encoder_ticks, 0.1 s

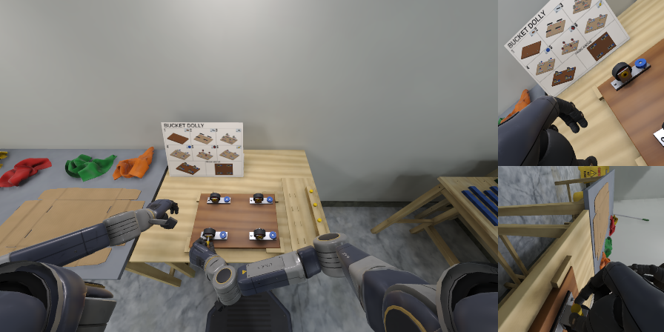R joints 1 29 -107 85 -30 -56 21, 306 168 62, 73 -2 -68, 2 100 0, 4, tips 15 32 124, 16 57 125, 6 45 63, -10 43 56, -22 42 51. L joints 87 81 -131 118 19 -39 70, 380 302 138, 0 -1 -100, -100 0 0, 42, tips 15 -18 124, 24 -75 125, 6 -76 125, -10 -40 66, -21 -40 59. Torso joints 699. Base. Head 0 49. Camera 109 2 758, 66 0 -75, 0 -100 0
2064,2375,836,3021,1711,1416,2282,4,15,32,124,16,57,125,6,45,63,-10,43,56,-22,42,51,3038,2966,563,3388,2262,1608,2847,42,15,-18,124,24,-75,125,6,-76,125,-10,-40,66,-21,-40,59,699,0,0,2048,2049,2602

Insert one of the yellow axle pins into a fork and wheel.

2067,2377,836,3017,1711,1420,2282,0,15,47,120,18,44,120,6,45,63,-10,43,57,-22,41,51,3037,2966,563,3387,2263,1608,2847,42,15,-18,124,24,-75,125,6,-76,125,-10,-40,66,-21,-40,59,699,0,0,2048,2048,2601
